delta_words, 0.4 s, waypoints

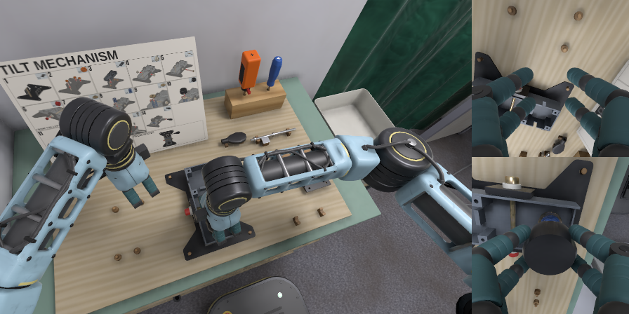R 21 582 150, -2 100 0, 46 1 -89, 37, tips 19 -27 131, 19 26 131, -19 27 131, -19 -28 131. L -156 528 203, 2 100 -1, -64 2 77, 34, tips 19 25 131, 19 -25 131, -19 -25 131, -19 25 131. Base. Camera 692, 9 87 48, 99 -11 0

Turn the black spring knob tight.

R away 1 cw 59 close 15t500507498i500489497m500489497r500512497 L right 0 tipaway 0 open 1t500500500i500500500m500501500r500500500 B500500500
